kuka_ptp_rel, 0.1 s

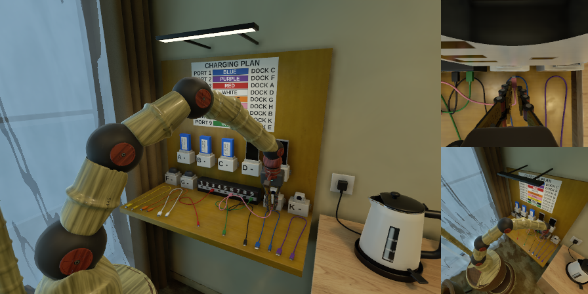R joints 25 29 23 73 7 45 -31, 696 -290 50, 19 0 -98, 1 -100 0, 11. Torso joints 98. Base. Camera -181 -457 552, 87 42 -26, 43 -90 0

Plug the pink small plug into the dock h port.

PTP_REL {A1 -0.09, A2 -0.04, A3 0.02, A4 0.05, A5 -0.02, A6 -0.04, A7 0.10}
GRIP(0.0)
